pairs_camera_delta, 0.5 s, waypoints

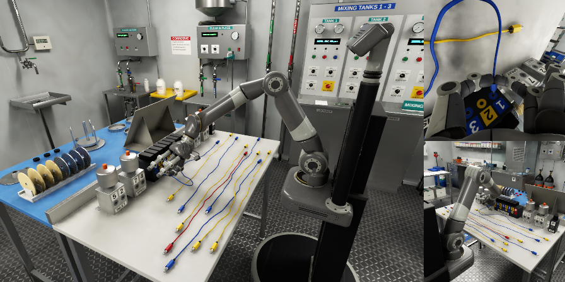R -205 161 1118, -48 88 -4, -39 -25 -89, 0, tips 0 -14 158, 30 109 169, 0 9 161, -30 110 168. Base. Camera 668, -2 -91 -42

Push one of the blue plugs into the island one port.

position x=-21 y=-4 z=+11 rotation rx=-0.4 ry=+0.1 rz=-0.8 thumb thumb_x=+0 thumb_y=+3 thumb_z=-1 index index_x=+0 index_y=+0 index_z=+0 middle middle_x=+0 middle_y=-4 middle_z=-2 ring ring_x=+0 ring_y=-1 ring_z=+1 | base forward=+0 left=+0 turn_left=+0.0
